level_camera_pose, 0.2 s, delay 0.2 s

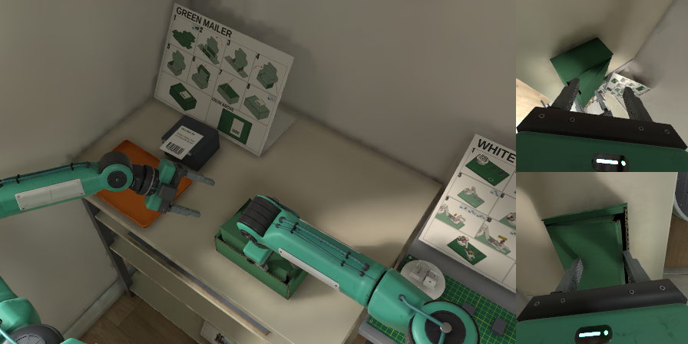R 31 1001 560, 14 97 21, -58 25 -78, 68. L -135 951 677, 84 55 5, 42 -70 57, 74. Base. Camera 1896, 0 78 62, 100 0 0
R508750390514597521442525422068 L466738419584555505542430557074 B500500500

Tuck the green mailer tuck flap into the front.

R507751389511598517442520421082
